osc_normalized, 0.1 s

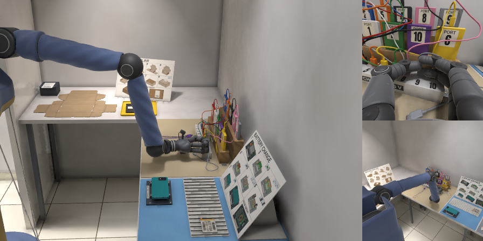R 255 -1166 69, 37 -93 -2, -93 -37 3, 0, tips 0 -13 159, 15 1 159, -15 12 161. Base. Camera -1539 -1182 1012, 91 8 -42, 10 -99 3

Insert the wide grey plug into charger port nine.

[0.000, 0.000, 0.000, 0.000, 0.000, 0.000, 1.00, 0.000, 0.000, 0.000, 0.000, 0.000, 0.000, 0.000, 0.000, 0.000, 0.000, 0.000, 0.000]
